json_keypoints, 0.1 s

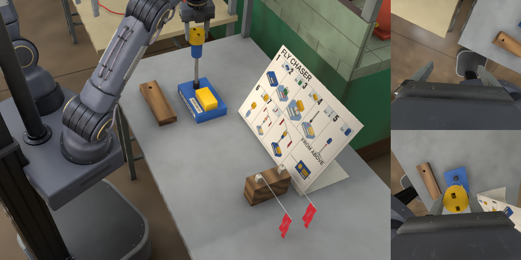R 563 -115 278, 0 0 -100, 86 -51 0, 55. L 381 280 292, 0 0 -100, 0 -100 0, 110. Base. Camera -291 -984 1109, 48 49 -73, 72 -69 1
{"right": {"points": [563.1, -115.1, 398.5, 530.9, -95.8, 278.5, 595.5, -133.9, 278.5]}, "left": {"points": [381.8, 280.2, 412.2, 381.5, 215.1, 292.2, 381.5, 345.1, 292.2]}, "base": [0.0, 0.0, 0.000]}

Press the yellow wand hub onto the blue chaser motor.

{"right": {"points": [563.3, -114.9, 398.3, 535.4, -98.0, 278.2, 591.7, -131.2, 278.3]}, "left": {"points": [381.6, 280.2, 412.2, 381.4, 215.3, 292.2, 381.4, 345.3, 292.2]}}
